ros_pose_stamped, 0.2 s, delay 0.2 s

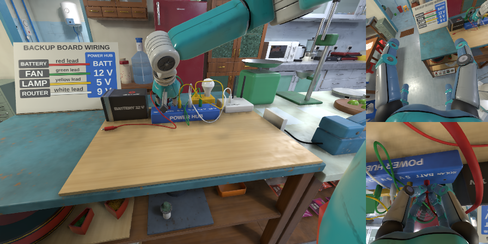R 550 -384 79, 46 -41 -79, 88 12 45, 6, tips 0 -9 123, 9 0 124, 0 10 120, -10 0 120. L 340 368 429, 72 -48 -50, -29 -86 42, 126, tips 0 73 123, 73 0 123, 0 -73 123, -73 0 123. Base. Head -44 28. Camera 141 -63 272, 64 -61 -47, -69 -72 0
right_pose: {position: {x: 0.5501, y: -0.3841, z: 0.0786}, orientation: {x: 0.664, y: 0.673, z: 0.015, w: 0.325}}
right_gripper: {position: 0.0059}
right_thumb: {thumb_x: 0.0000, thumb_y: -0.0090, thumb_z: 0.1231}
right_index: {index_x: 0.0093, index_y: 0.0000, index_z: 0.1237}
right_middle: {middle_x: 0.0000, middle_y: 0.0103, middle_z: 0.1199}
right_ring: {ring_x: -0.0103, ring_y: 0.0000, ring_z: 0.1198}
left_pose: {position: {x: 0.3397, y: 0.3683, z: 0.4291}, orientation: {x: 0.865, y: -0.037, z: 0.426, w: 0.262}}
left_gripper: {position: 0.1261}
left_thumb: {thumb_x: 0.0000, thumb_y: 0.0727, thumb_z: 0.1231}
left_index: {index_x: 0.0728, index_y: 0.0000, index_z: 0.1231}
left_middle: {middle_x: 0.0000, middle_y: -0.0728, middle_z: 0.1231}
left_ring: {ring_x: -0.0728, ring_y: 0.0000, ring_z: 0.1231}
base: {forward: 0.0000, left: 0.0000, turn_left: 0.000}
head: {pan: -0.767, tilt: 0.489}

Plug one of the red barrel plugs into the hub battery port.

right_pose: {position: {x: 0.5500, y: -0.3848, z: 0.0803}, orientation: {x: 0.665, y: 0.675, z: 0.013, w: 0.320}}
right_gripper: {position: 0.0000}
right_thumb: {thumb_x: 0.0000, thumb_y: -0.0031, thumb_z: 0.1201}
right_index: {index_x: 0.0048, index_y: 0.0000, index_z: 0.1219}
right_middle: {middle_x: 0.0000, middle_y: -0.0200, middle_z: 0.0930}
right_ring: {ring_x: 0.0200, ring_y: 0.0000, ring_z: 0.0926}
left_pose: {position: {x: 0.3409, y: 0.3677, z: 0.4293}, orientation: {x: 0.865, y: -0.037, z: 0.426, w: 0.262}}
head: {pan: -0.764, tilt: 0.488}
